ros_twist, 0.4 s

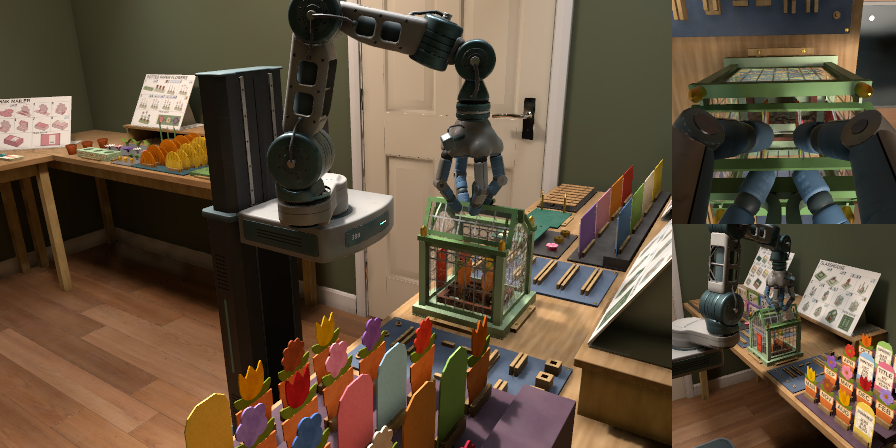R 442 -17 232, -1 0 -100, -70 71 1, 29, tips 0 -24 157, 23 0 157, 0 23 158, -24 0 157. Base. Camera 868 -980 552, -58 75 -32, 80 60 -4

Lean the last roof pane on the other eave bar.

twist: {linear: {x: 0.001, y: -0.006, z: -0.001}, angular: {x: 0.00, y: 0.00, z: 0.00}}
gripper: {position: 0.048}
thumb: {thumb_x: 0.000, thumb_y: -0.021, thumb_z: 0.000}
index: {index_x: 0.021, index_y: 0.000, index_z: 0.000}
middle: {middle_x: 0.000, middle_y: 0.021, middle_z: 0.002}
ring: {ring_x: -0.021, ring_y: 0.000, ring_z: 0.001}
cmd_vel: {linear: {x: 0.000, y: 0.000}, angular: {z: 0.000}}
